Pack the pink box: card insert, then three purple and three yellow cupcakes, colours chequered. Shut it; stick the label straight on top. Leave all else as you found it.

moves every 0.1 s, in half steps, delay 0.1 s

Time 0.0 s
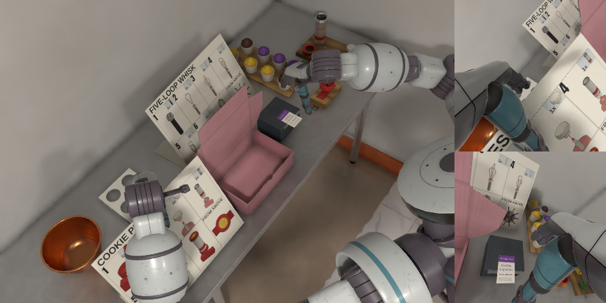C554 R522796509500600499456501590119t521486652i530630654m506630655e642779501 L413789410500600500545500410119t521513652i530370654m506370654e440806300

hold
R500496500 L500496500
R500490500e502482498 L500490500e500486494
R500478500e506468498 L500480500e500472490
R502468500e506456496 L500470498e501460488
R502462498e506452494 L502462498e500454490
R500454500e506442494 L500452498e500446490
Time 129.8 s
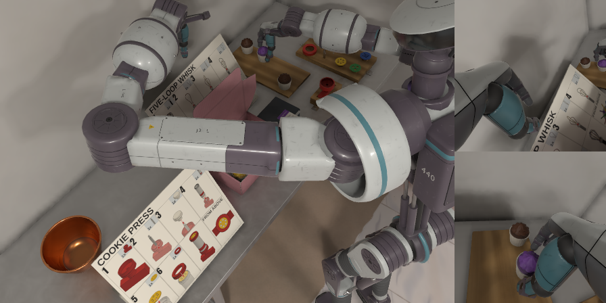C554 R498831604474596492472500596045t522513653i522602654m509554592e623772529 L431752532500600500528500404014t522467653i523418654m509446593e415690394

Rt500505500i500496500
Rt500506500i500495500
Rt500506500i500495500
Rt500504500i500495500
Rt500504500i500495500
hold
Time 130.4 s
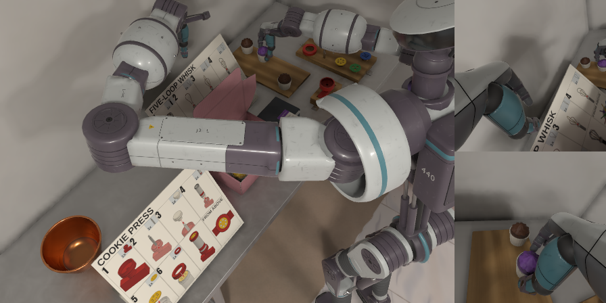C554 R498831604474596492472500596036t522519653i522597654m509554592e623772529 L431752532500600500528500404014t522467653i523418654m509446593e415690394

Rt500504500i500496500
Rt500504500i500496500
Rt500499500i500496500
Rt500501500i500499500
R500488500m500500498
R500466498t500504500i500499500m500500497
R503448484m500500497
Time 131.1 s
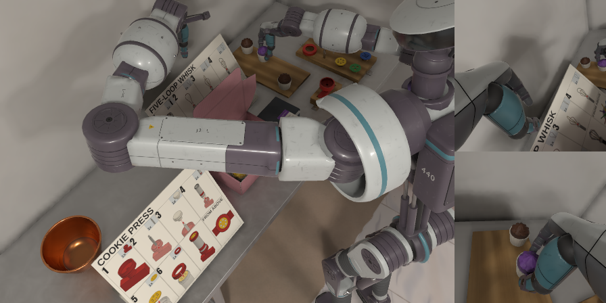C554 R498830604474596492472500596031t521522653i522592655m509554592e623772529 L431753532500600500528500404014t522467653i523418654m509446593e415690394

R510442454i500498500m500500497
R522450423i500497500e552504498
R527456401e560510493
R527460393e557514489
R525466387498500500500e549516484
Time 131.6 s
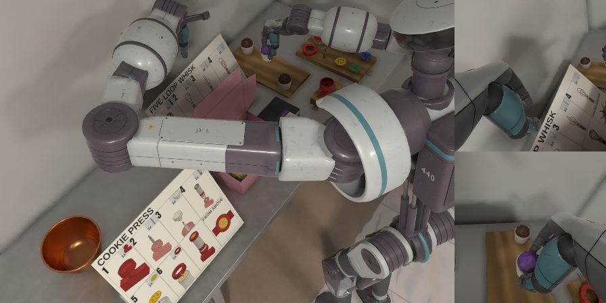C554 R502817588473596493472499596030t521523654i522592655m509554588e633772529 L431752532500600500528500404014t522467653i523418654m509446593e414690394

R519466387e541514486
R515468385e529514485
R507470382e517516485
R503474382498500498500t500503499i500497499e505518484
R495474382e491520486
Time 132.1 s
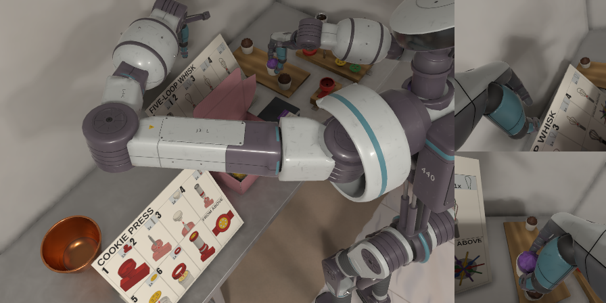C554 R506809560473596493473499596029t521523654i522592655m509554588e643777525 L431752532500600500528500404014t522467653i523418654m509446593e414690394

R490480379e479524483
R481480381498500498500e467524482
R477480381e457524482
R471484381e447526480
R467490382e437530477
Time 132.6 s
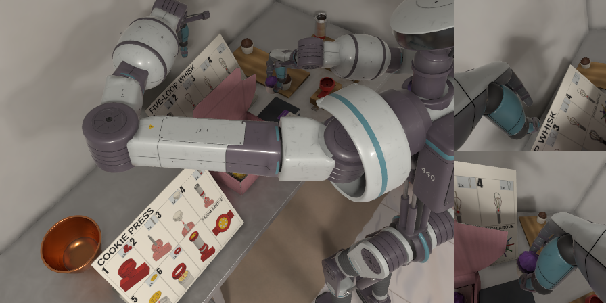C554 R503803530473596493473499596028t521524653i522591654m509554588e638782520 L431752532500600500528500404014t522467653i523418654m509446593e415690394

R457494386498500500500e427530473
R451502388e419530468
R443508391e414528464
R437514397500502498500e410526460
R430520405e408524456
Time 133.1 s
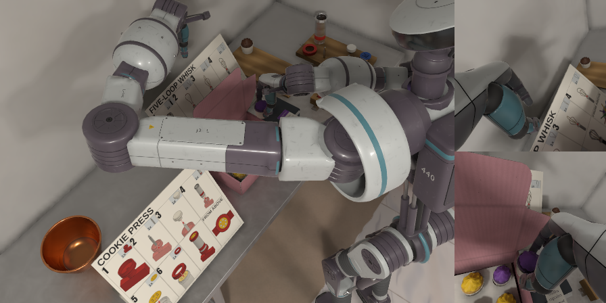C554 R492803503473596493473500596028t521524653i522591654m509554588e620790513 L432752532500600500528500404014t522467653i523418654m509446593e414690394

R424526410e408522452
R420532416e412518450
R416534422e414514448
R417536428e420510448
R421536432e426508449
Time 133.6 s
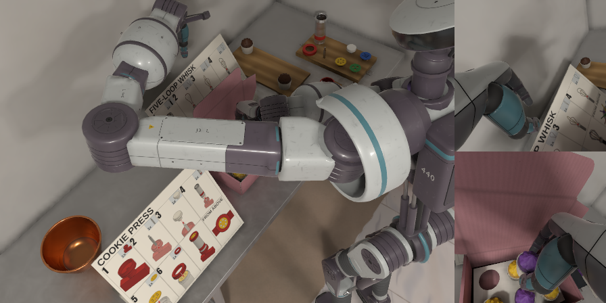C554 R472810481474596493474500597028t521524653i522591654m509554588e597795501 L431752532500600500528500404014t522467653i523418654m509446593e415690394

R435530443e438498465
R452522458e450482492
R473514477e469478511
R488504491498500502500e485486511
hold
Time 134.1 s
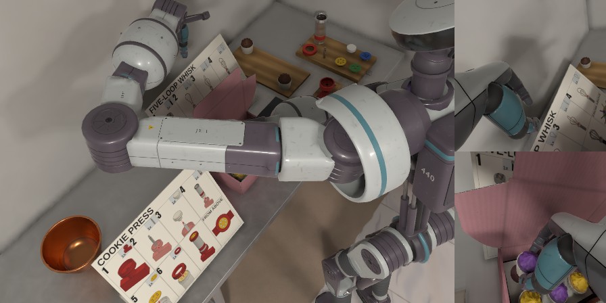C554 R460816470474596494474499597028t521524653i522591654m509554588e583793495 L431752531500600500528500404014t522467653i523418654m509446593e414690394

hold
hold
hold
hold
R492516508e497486516
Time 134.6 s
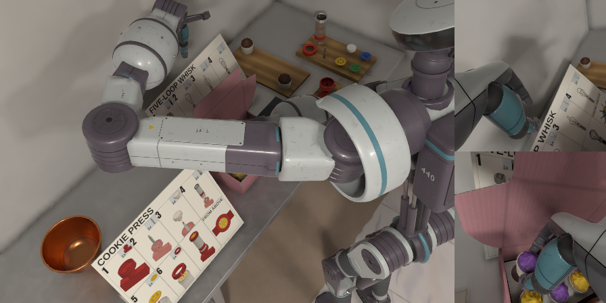C554 R459816470473596493474500597028t521524653i522591654m509554588e582792495 L431752532500600500528500404014t522467653i523418654m509446593e414690394

R485534515e493472532
R485550515e494470534
R492558508e503490516
R498550502e508504500
R502540500
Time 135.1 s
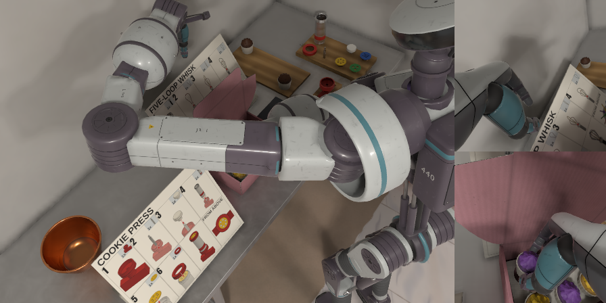C554 R457826473474596493475500597028t521524653i522591654m509554588e581788500 L431753532500600500528500404014t522467653i523418654m509446593e414690394

R500528500
R500526500
R498520502
R498514502
R496508504
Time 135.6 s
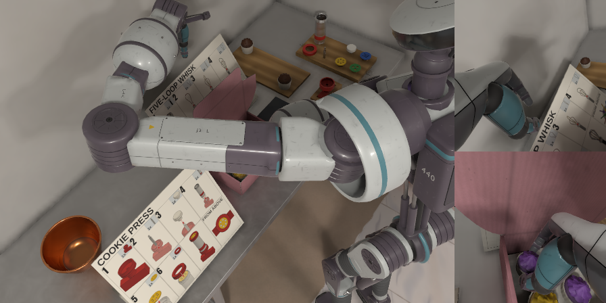C554 R457833472473596493474500597028t521524653i522591654m509554588e583790499 L432752532500600500528500404014t522467653i523418654m509446593e415690394

R496502504
R496502504
hold
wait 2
Rt500501500i500499500
Rt500499500i500501500
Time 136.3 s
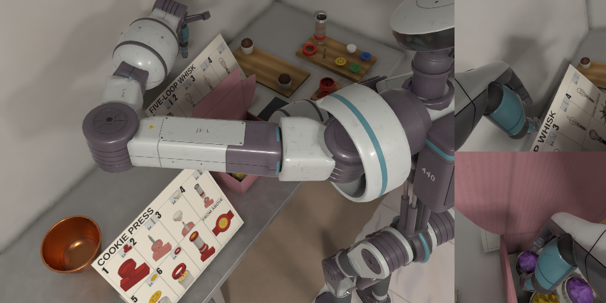C554 R456833473473596493474500597028t521524653i522590654m509554588e583790498 L432752532500600500528500404014t522467653i523418654m509446593e414690394

hold
Rt500498500i500502500
hold
Rt500496500i500504500
Rt500496500
Rt500496500i499504500
